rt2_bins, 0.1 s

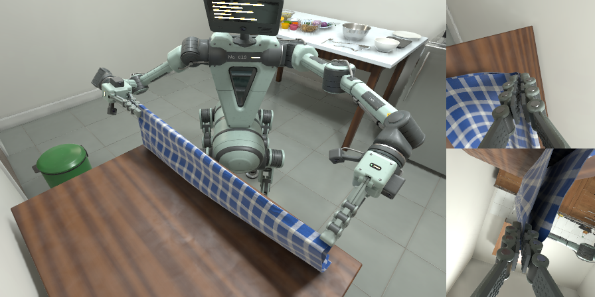R 467 -346 913, 70 70 -12, -71 68 -17, 2. L 904 113 930, 59 -61 -53, 37 -38 85, 2. Camera 1164 -86 1339, -77 1 -63, -1 100 2

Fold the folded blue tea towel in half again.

0 129 127 126 117 119 129 243 128 128 126 128 128 128 255
